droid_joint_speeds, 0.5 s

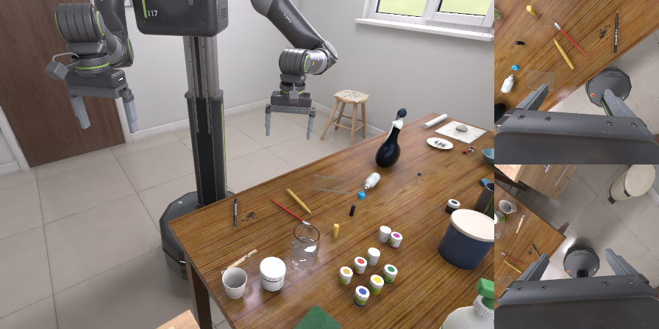R joints 56 -17 61 -4 -115 24, 606 20 338, 0 0 -100, 0 -100 0, 110. L joints -7 47 118 48 -102 19, 340 414 224, 0 0 -100, 0 -100 0, 110. Torso joints 877. Camera 1149 444 626, -83 -16 -54, -19 98 0

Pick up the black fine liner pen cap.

[0.01, 0.00, 0.00, 0.01, 0.00, 0.00, 0.00, 0.00, 0.01, 0.00, 0.01, 0.00, 0.01, 0.00, -0.048]
